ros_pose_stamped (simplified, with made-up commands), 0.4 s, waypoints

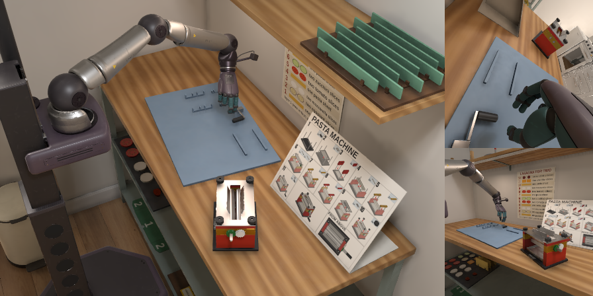R 651 89 90, -6 8 -100, -34 -94 -6, 30, tips 15 24 124, 24 69 125, 6 69 126, -10 40 66, -21 39 59. Base. Camera -104 -1370 1290, 34 68 -65, 89 -45 -1
pose: {position: {x: 0.6514, y: 0.0889, z: 0.0902}, orientation: {x: -0.984, y: 0.173, z: 0.035, w: 0.036}}
gripper: {position: 0.0301}
thumb: {thumb_x: 0.0149, thumb_y: 0.0243, thumb_z: 0.1242}
index: {index_x: 0.0236, index_y: 0.0695, index_z: 0.1253}
middle: {middle_x: 0.0065, middle_y: 0.0693, middle_z: 0.1258}
ring: {ring_x: -0.0097, ring_y: 0.0402, ring_z: 0.0660}
little: {little_x: -0.0210, little_y: 0.0388, little_z: 0.0592}
base: {forward: 0.0000, left: 0.0000, turn_left: 0.000}

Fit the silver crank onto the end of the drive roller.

pose: {position: {x: 0.6828, y: 0.0881, z: 0.0561}, orientation: {x: -1.000, y: 0.000, z: 0.000, w: 0.002}}
gripper: {position: 0.0300}
thumb: {thumb_x: 0.0155, thumb_y: 0.0245, thumb_z: 0.1240}
index: {index_x: 0.0236, index_y: 0.0691, index_z: 0.1253}
middle: {middle_x: 0.0060, middle_y: 0.0698, middle_z: 0.1254}
ring: {ring_x: -0.0098, ring_y: 0.0404, ring_z: 0.0654}
little: {little_x: -0.0208, little_y: 0.0388, little_z: 0.0592}
base: {forward: 0.0000, left: -0.0001, turn_left: 0.000}
